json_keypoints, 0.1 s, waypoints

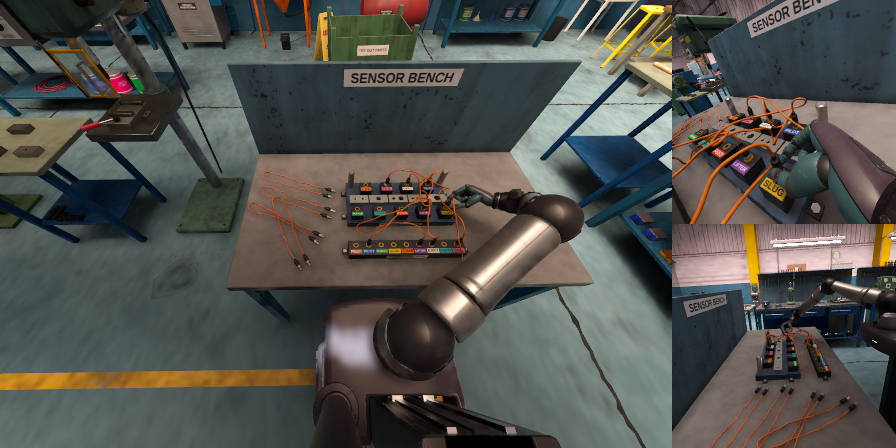R 535 -282 87, -13 78 -61, 95 27 13, 1, tips 18 36 124, 16 58 125, 6 45 62, -10 43 56, -22 42 51. Base. Head 0 57. Camera 11 152 763, 54 0 -84, 0 -100 0
{"arm": {"points": [550.9, -376.0, 159.9, 525.0, -284.8, 85.6, 544.7, -279.3, 88.4], "thumb": [18.5, 35.8, 123.9], "index": [15.8, 58.3, 124.9], "middle": [6.2, 44.6, 62.3], "ring": [-10.1, 42.9, 56.3], "little": [-22.0, 41.6, 50.9]}, "base": [0.0, 0.0, 0.000], "head": [0.000, 1.000]}

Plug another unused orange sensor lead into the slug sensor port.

{"arm": {"points": [546.4, -376.3, 150.9, 523.3, -284.3, 76.7, 542.3, -279.0, 80.1], "thumb": [15.8, 60.9, 112.9], "index": [20.8, 33.3, 113.9], "middle": [6.8, 44.6, 63.1], "ring": [-10.2, 43.0, 56.0], "little": [-21.4, 41.3, 51.3]}, "head": [0.003, 0.999]}
